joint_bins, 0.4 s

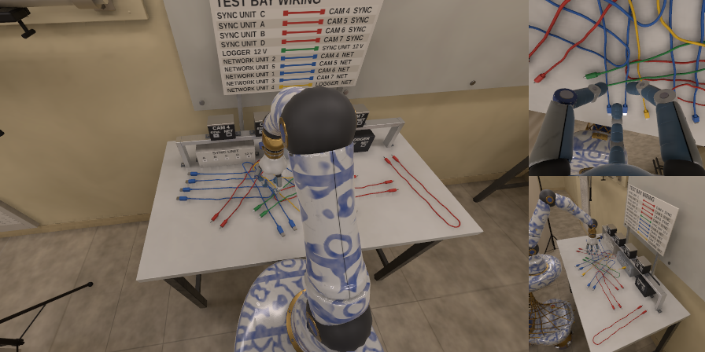R joints -16 26 -13 107 9 50 101, 487 46 906, -5 2 -100, -23 -97 -1, 33, tips 0 -24 147, 21 12 147, -21 13 147. Torso joints 504. Base. Head -8 50. Camera 16 140 1524, 64 -9 -77, -14 -99 0

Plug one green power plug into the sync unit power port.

114 128 118 140 154 121 199 59 128 128 128 128 128 128 128 128 128 128 128 128 128 128 128
